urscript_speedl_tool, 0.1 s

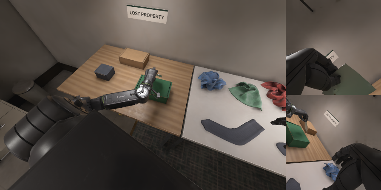R 462 368 92, -10 93 36, -25 -38 89, 68, tips 12 -1 105, 18 80 105, 3 79 105, -11 80 102, -23 81 89. L 77 478 495, 28 58 77, -20 82 -54, 0, tips 12 -36 104, 19 -44 105, 4 -45 105, -10 -38 101, -23 -42 92. Base. Head 35 55. Camera 680, 0 82 57, 100 0 0

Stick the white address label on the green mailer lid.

speedl(in_tool([0.005, 0.001, -0.002, 0.00, 0.00, 0.00]), a=5) # right
rq_move(42) # right
set_thumb([0.000, 0.000, 0.000]) # right
set_index([0.000, 0.000, 0.000]) # right
set_middle([0.000, 0.000, 0.000]) # right
set_ring([0.000, 0.000, 0.000]) # right
set_little([0.000, 0.000, 0.000]) # right
speedl(in_tool([0.000, 0.000, 0.000, 0.00, 0.00, 0.00]), a=5) # left
rq_move(255) # left
set_thumb([0.000, 0.000, 0.000]) # left
set_index([0.000, 0.000, 0.000]) # left
set_middle([0.000, 0.000, 0.000]) # left
set_ring([0.000, 0.000, 0.000]) # left
set_little([0.000, 0.000, 0.000]) # left
set_base([0.000, 0.000, 0.00])
set_head([0.00, 0.00])
